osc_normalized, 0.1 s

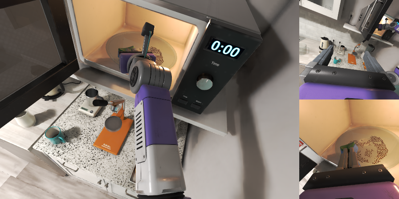R 510 -437 677, 91 -20 -35, -21 -98 1, 7. L 295 263 585, 67 -74 -8, -72 -67 16, 94. Camera 127 -261 959, 50 -41 -76, -44 -88 18

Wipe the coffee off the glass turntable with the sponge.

[0.128, -0.017, -0.018, 0.012, 0.010, 0.042, 0.90, 0.000, 0.000, 0.000, 0.000, 0.000, 0.000, -1.00]
